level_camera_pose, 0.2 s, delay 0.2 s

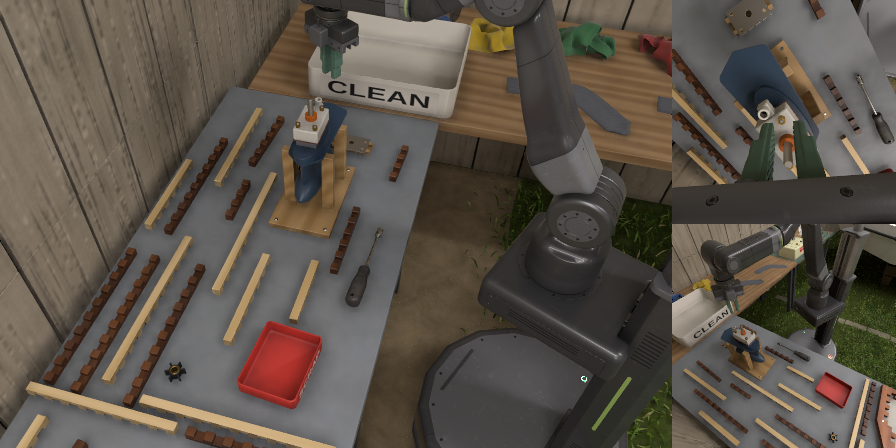R -7 771 1135, 0 100 0, 70 0 -71, 16. Base. Camera 1115, 0 74 67, 100 0 0
R498693534500600500570500429016 B500500500

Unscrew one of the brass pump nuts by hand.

B509545499
